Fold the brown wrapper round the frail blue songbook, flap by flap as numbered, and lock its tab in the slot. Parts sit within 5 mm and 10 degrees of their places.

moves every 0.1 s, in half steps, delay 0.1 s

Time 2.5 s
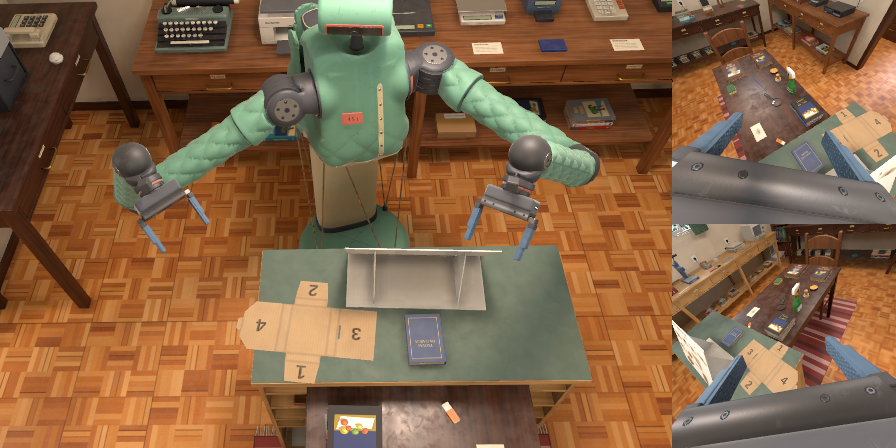C554 R407779447555555437424501435110e340854541 L581767426462561430425524562110e668818531

R502452504e500454498 L502454504e493460495
R502450504e498452498 L502450504e493458493
R502452504e498454498 L502452504e493460493
R500456504e500458500 L500458504e493464493
R500454504e500456500 L500456504e493462495
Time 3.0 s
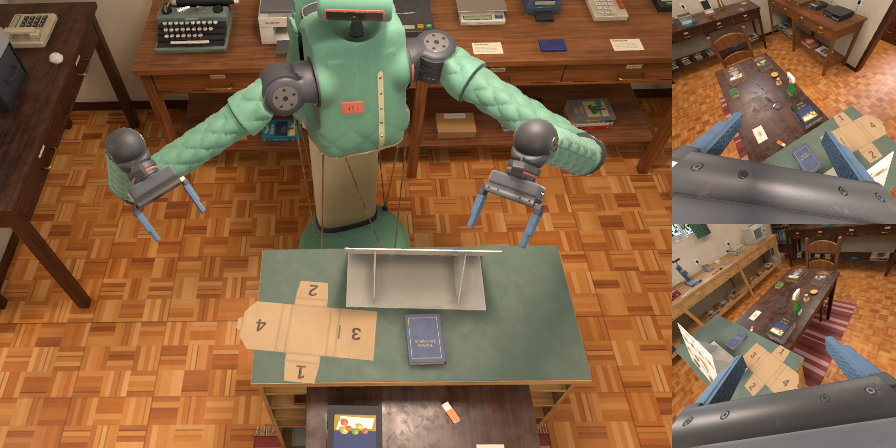C554 R407768447555555437424501435110e340842541 L581755427462561430425524562110e669806531

R502454504e500454500 L502454504e493460495
R502452504e498450500 L502450504e493458493
R502452504e498452500 L502452504e493458493
R502454504e500456498 L502456504e493462495
R502454504e500454498 L502456504e493462495
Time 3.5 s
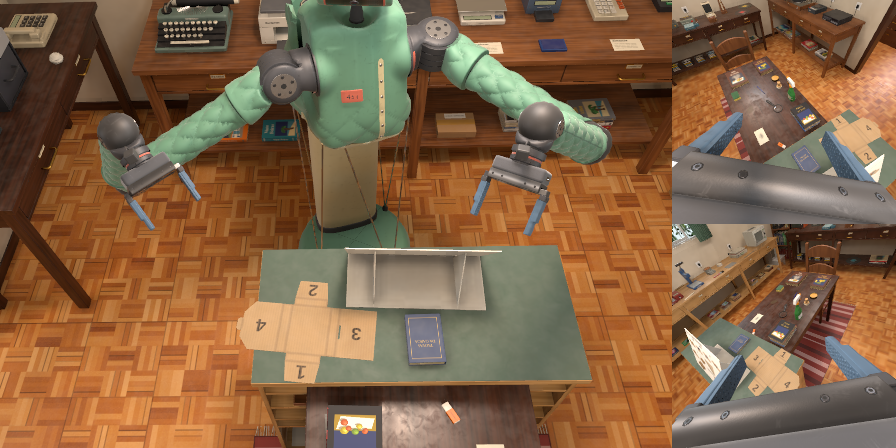C554 R407756447555555437424501435110e340831541 L581743427462561430425524562110e669795531

R502454504e500454500 L502454504e493460493
R502450504e498450500 L502450504e493458493
R502452504e500452498 L502452504e493460493
R502452504e500452498 L502452504e493460493
R502454504e500454500 L502456504e493460495
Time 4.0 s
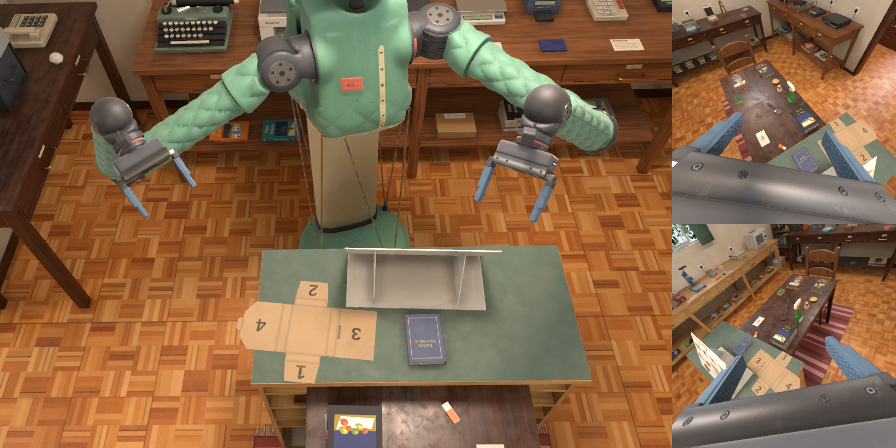C554 R407744447555555437424501435110e340819541 L581732427462561430425524562110e669783531

R502460504e502460500 L502460504e494464497
R502466504e502468500 L502466504e496468496
R502472504e502474500 L502474504e493476495
R500480504 L502482504e493488495
R500486504 L502488504
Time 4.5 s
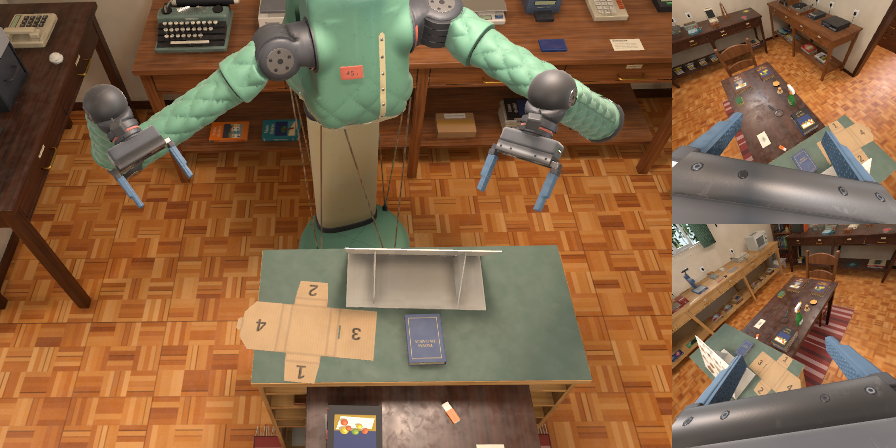C554 R407736447555555437424501435110e340811541 L581724427462561430425524562110e669774532

hold
R502494504
hold
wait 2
B500504494
B500511484
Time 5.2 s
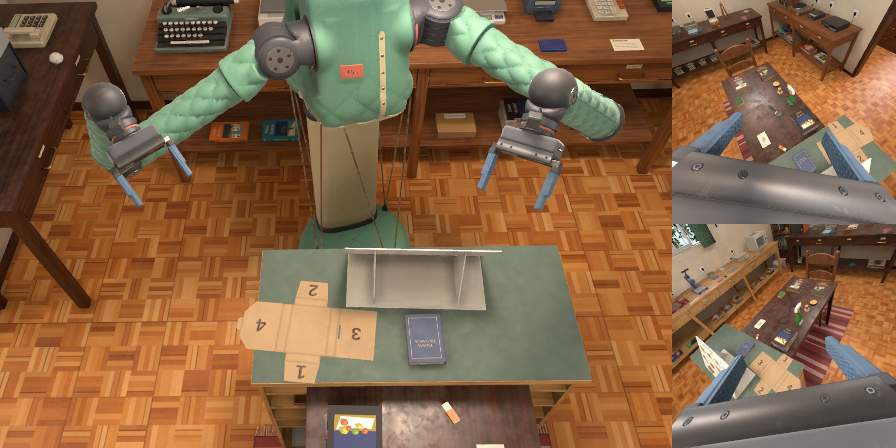C554 R407736447555555437424501435110e340809541 L581723427462561430425524562110e669773532

B500518474
L507496505 B499525464
B499532453
B500538444
B501543436
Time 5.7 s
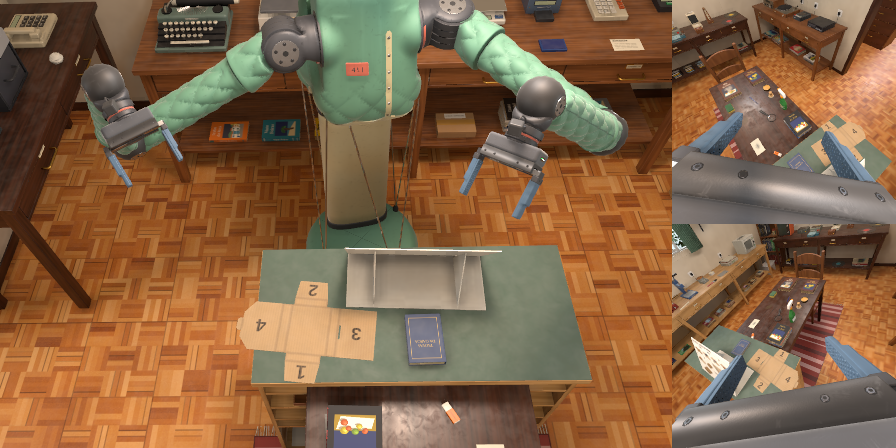C554 R398736462547555431417501444110e342809563 L569723422455561435432524570110e668773518

B501548429
B501551424
B501553422
L502496504 B502555419
B502554420
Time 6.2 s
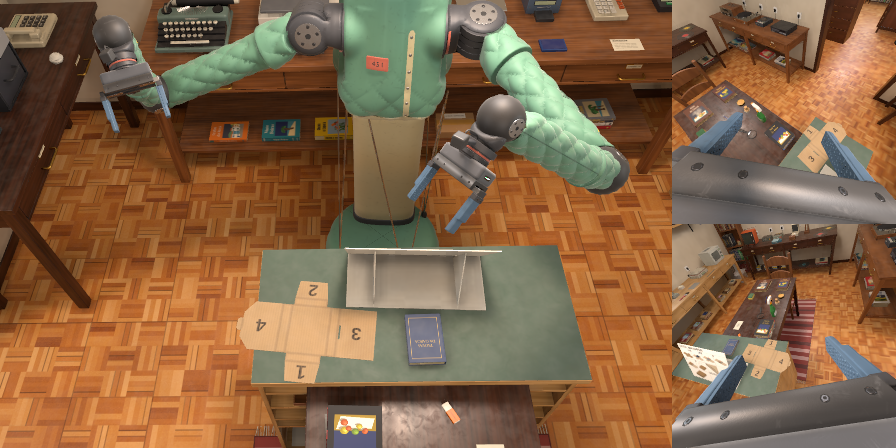C554 R384736501528555421405501467110e357809613 L538723418439561449453524585110e659773484

B501554420
B501552423
B501548429
B500542437
B500538443
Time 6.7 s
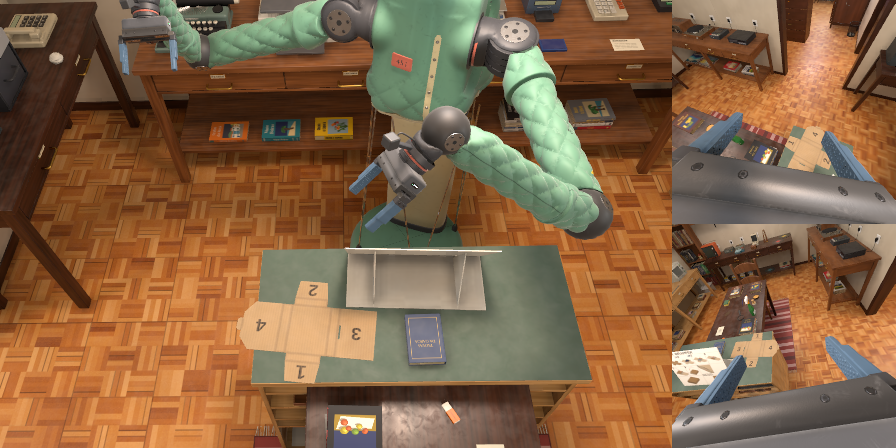C554 R382735545505555417400501495110e386810660 L507723423428561468478524595110e640772452

B500533452
B500526463
B500518474
B500510484
hold
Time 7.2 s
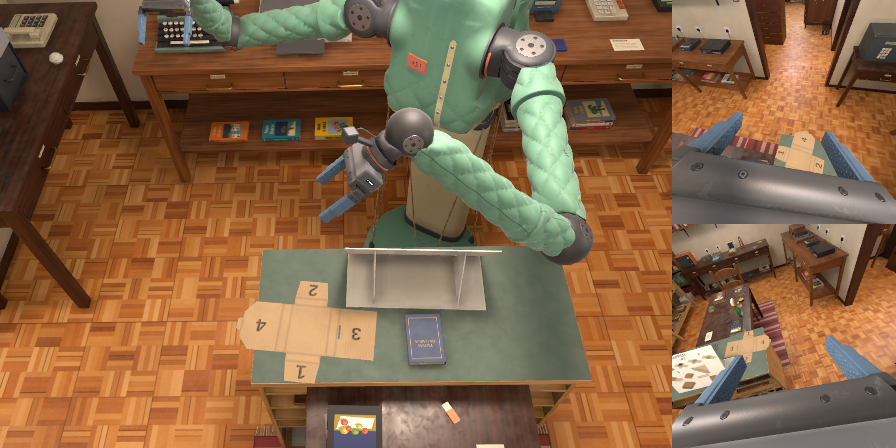C554 R386735570491555417401501511110e409810683 L489723429423561480494524597110e625772437

hold
hold
hold
hold
R508494499 L508498499
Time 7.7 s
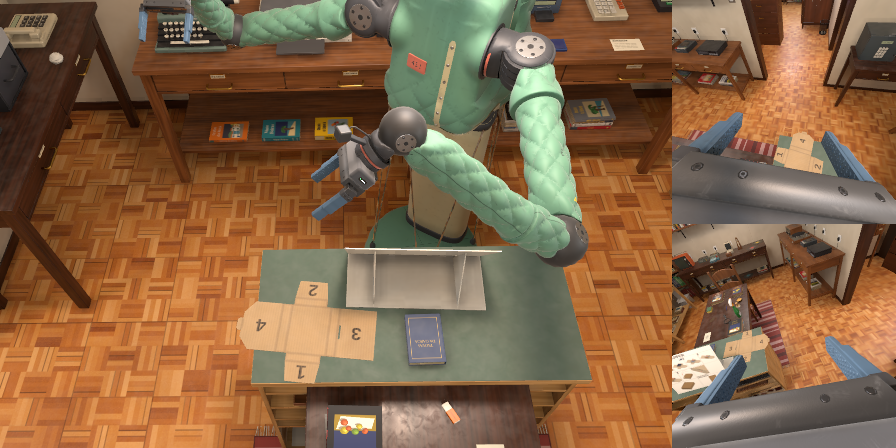C554 R385736572490555417401501512110e410810685 L487723430423561481495524597110e624772436

L504500501
L501504506501498498500
L497510510502496497500e496490499
R502498504 L496518515506494495500e501482498
L498526516509492494500e504478498
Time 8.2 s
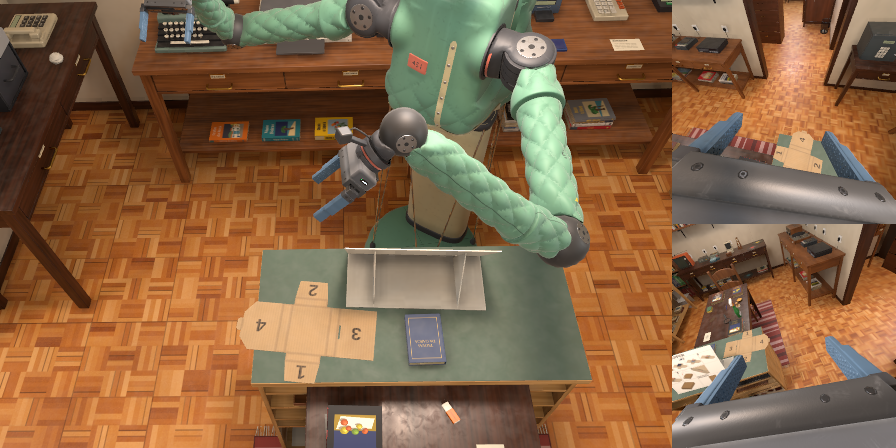C554 R385736572490555417401501512110e410809685 L487725431424562480494523597110e625772436

L499536517510490493500e511474499
L502544517512486491500e514470498
L505552516514482488500e514464498
Re497500500 L509568514517480485500e516464499
Re497494498 L513570513518476486500e520458500
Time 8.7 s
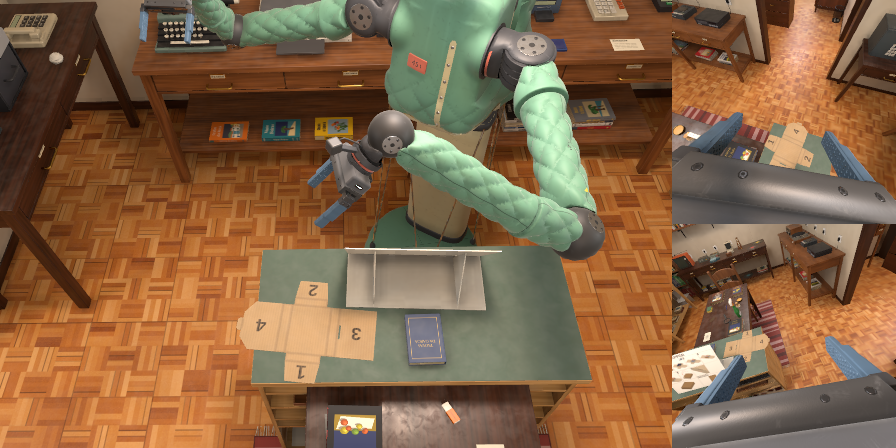C554 R385736572490555417401501512110e410810685 L486734434430569479485515598110e631764436

Re498498499 L521582509518472486500e526458502
L532590504519470485500e530454503
L544594498521466486500e529454505
L553598493522462484500e534456506
L563602490522458484500e535456507
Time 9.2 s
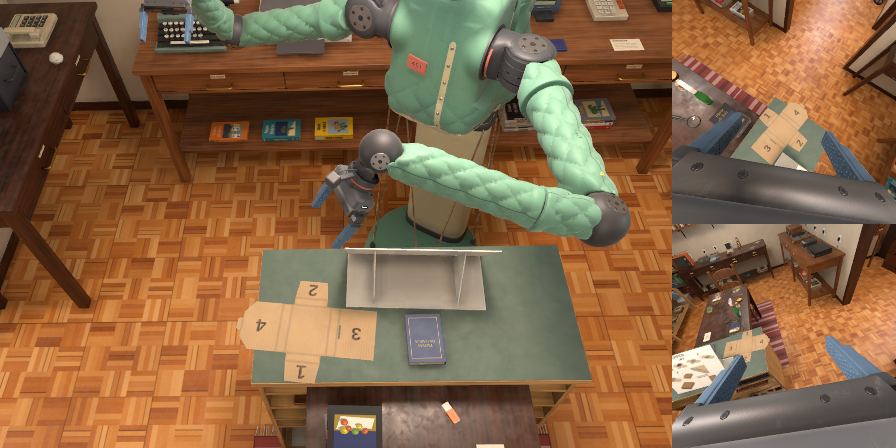C554 R385736572490555417401501512110e410810685 L492759436448582476459501591110e641751436

L574606486519456485500e538458509
L582600485519456485500e537458511
L590598481521452486500e539462512
R504496501 L595592485520452487500e536466512
L599590485517452488500e536472512
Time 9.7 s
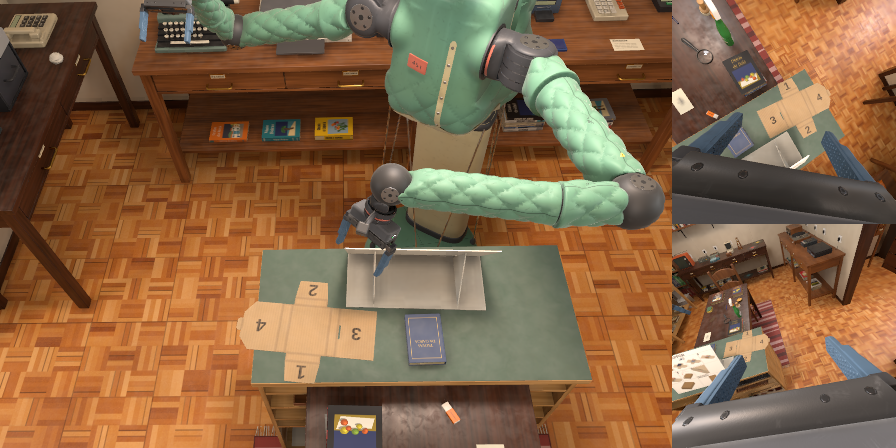C554 R385736572490555417401501512110e410810684 L511787432469592476426493567110e654740439

L601584487514454488500e533474513
L597576491514456488500e529478512
L594568492513456490500e529478512
L589562495512460491500e526480512
L581552499509464492500e520484510
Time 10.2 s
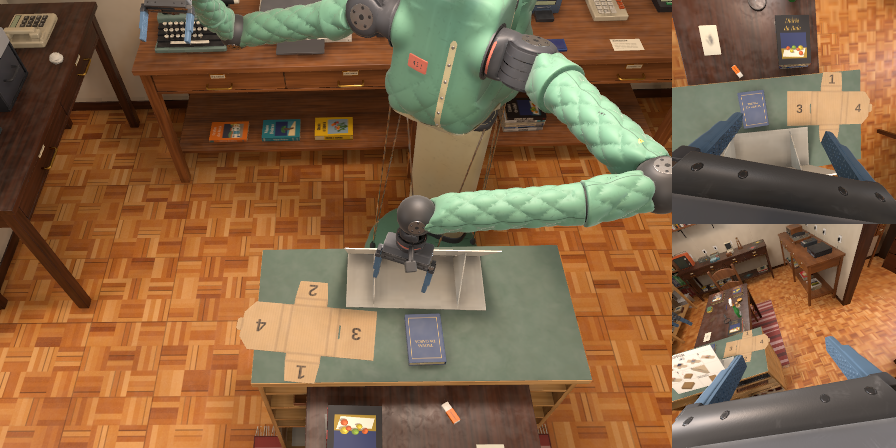C554 R386736572490555417401501512110e410810684 L536809429489597480404495529110e667732444

L570542501508470493500e517490508
L559532502506474495500e511492506
L550528503506478495500e505494504
L536518502504486495500e497496500
L522510501502492497500e494498498
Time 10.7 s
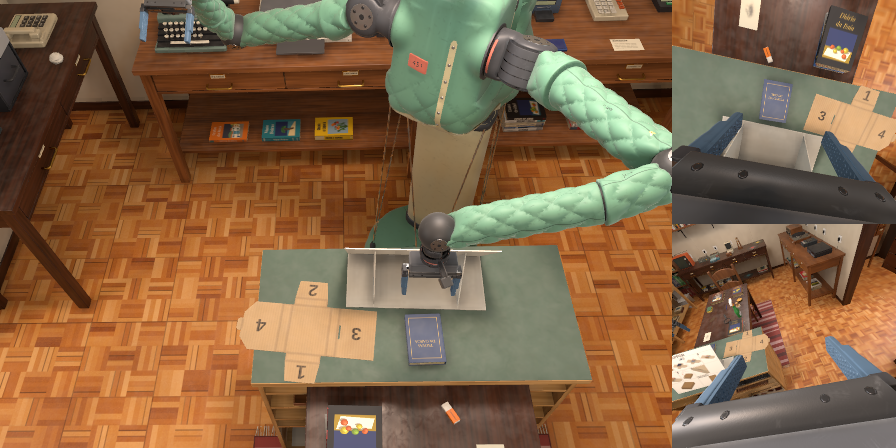C554 R385736572490555417401501512110e410810684 L553821429499599485400499502110e675729447

L512504501e492500497
hold
hold
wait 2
L504496501
L506494502
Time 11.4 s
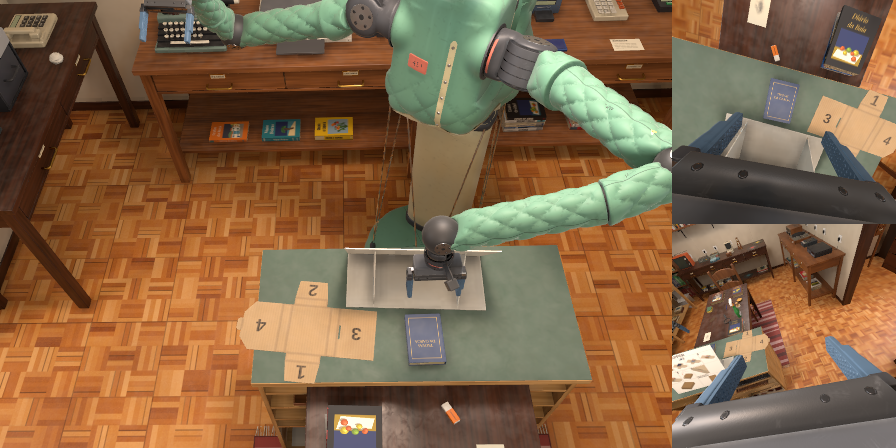C554 R385736572490555417401501512110e410810684 L556822429501599486400500498110e676729448

hold
hold
hold
L503510502
L503526502
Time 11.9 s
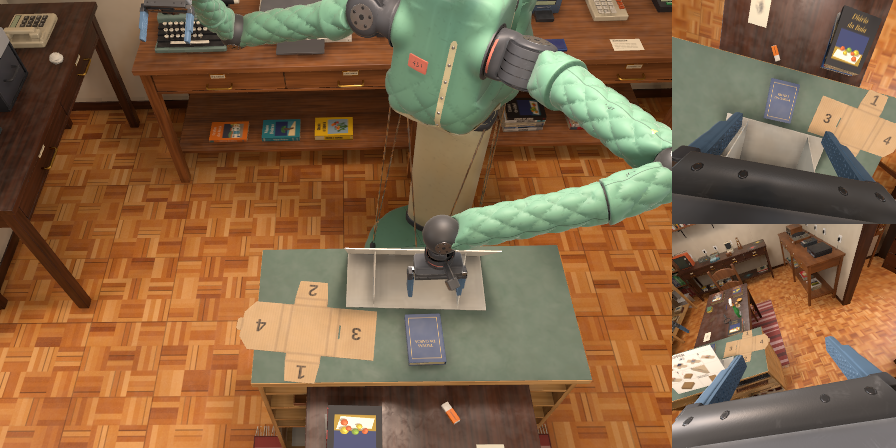C554 R385736572490555417401501512110e410810684 L556822429501599486400500498110e676729448

L504552501
L504574501e472526484
L503590502e469532481
L502598504499500502500e467540480
L505604504e465544480
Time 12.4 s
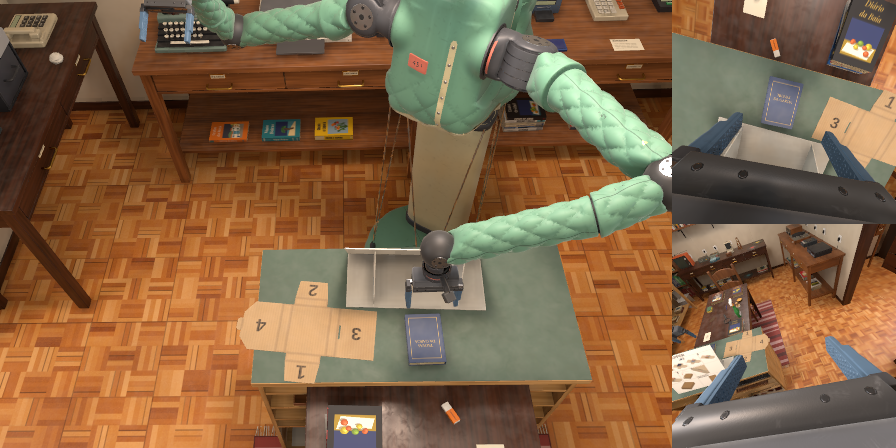C554 R385736572490555417401501512110e410810684 L556837429501599486400500498110e673734445

L505602504e462548481
L505600504e463550482
L505602504e461552482
L505600504e459554484
L505596504
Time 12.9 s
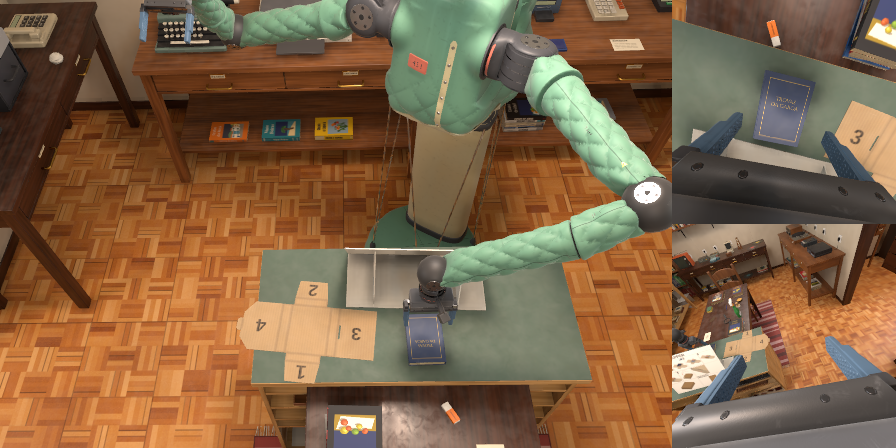C554 R385736572490555417401501512110e410810684 L556868430501599486400500498110e665747441

L503588502e477572490
L503570500e494584498
L504550498e502574501
L504532498e497546500
L503512500e493526500
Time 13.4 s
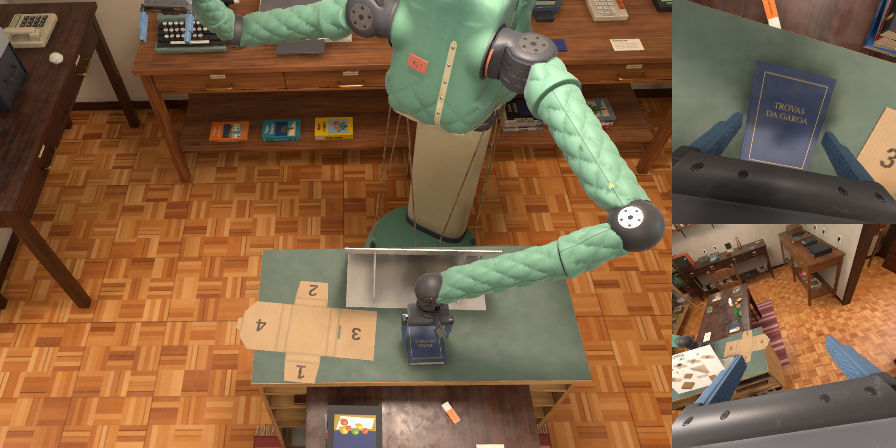C554 R385736572490555417401501512110e410810684 L556887430501599486400500498110e663764440

Le491510498
L502498501
hold
hold
L504498501
hold
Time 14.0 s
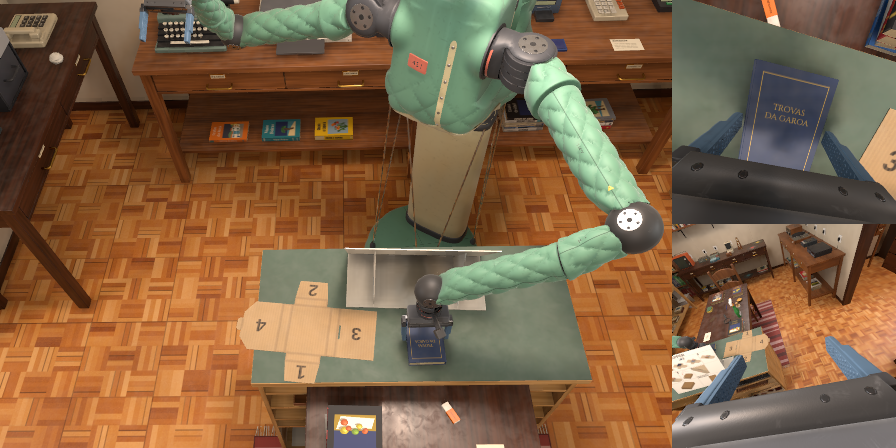C554 R385736572490555417401501512110e410810684 L556889430500599486400500498110e663767440

hold
hold
hold
R507506490 L503506500
R513518480503500500500 L502514497
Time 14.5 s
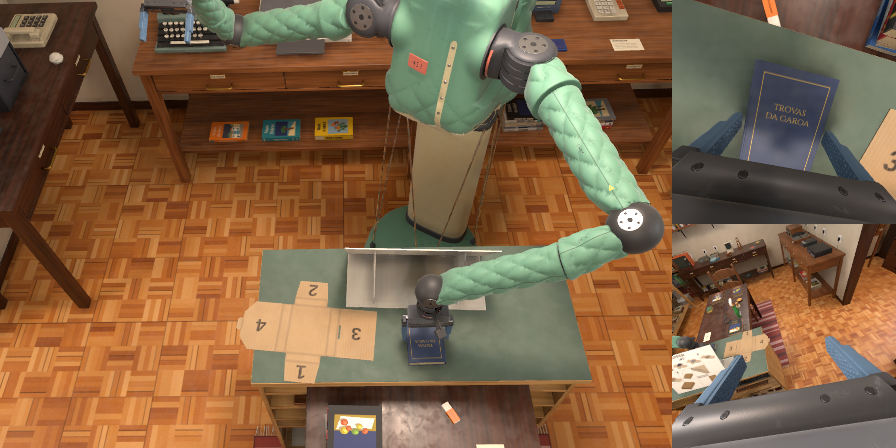C554 R385736572490555417401501512110e410810684 L557889430500599486400500498110e664767440

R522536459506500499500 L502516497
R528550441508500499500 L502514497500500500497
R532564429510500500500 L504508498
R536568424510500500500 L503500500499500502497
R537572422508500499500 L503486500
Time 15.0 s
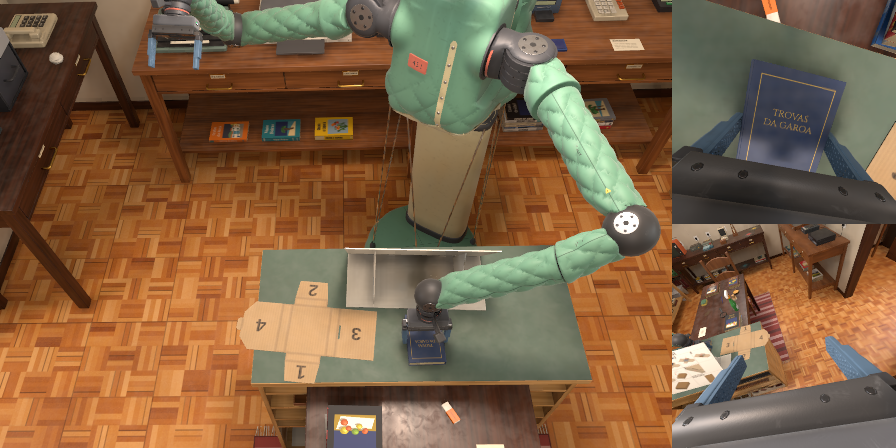C554 R391749557490561421401500512110e410809685 L557893429500599486400500498105e662769440

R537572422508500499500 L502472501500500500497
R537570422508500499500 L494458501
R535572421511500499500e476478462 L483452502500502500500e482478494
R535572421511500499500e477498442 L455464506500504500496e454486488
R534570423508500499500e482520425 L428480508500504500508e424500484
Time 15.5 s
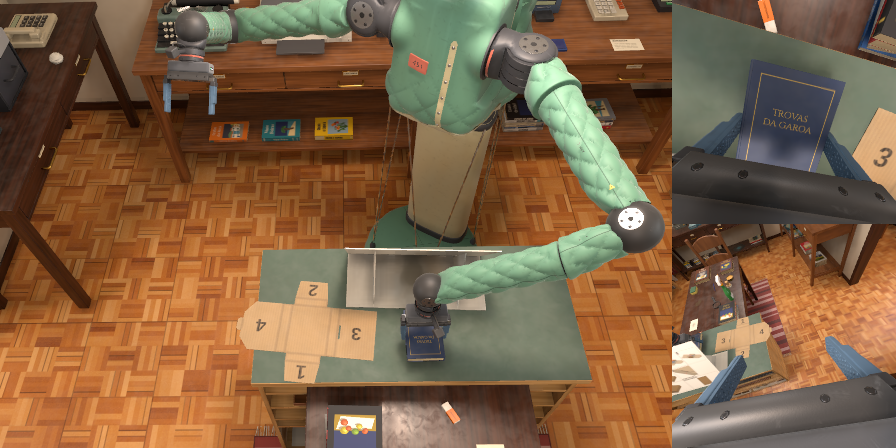C554 R400769536491568427401500512110e406803682 L554885429500599486400500499105e663765440

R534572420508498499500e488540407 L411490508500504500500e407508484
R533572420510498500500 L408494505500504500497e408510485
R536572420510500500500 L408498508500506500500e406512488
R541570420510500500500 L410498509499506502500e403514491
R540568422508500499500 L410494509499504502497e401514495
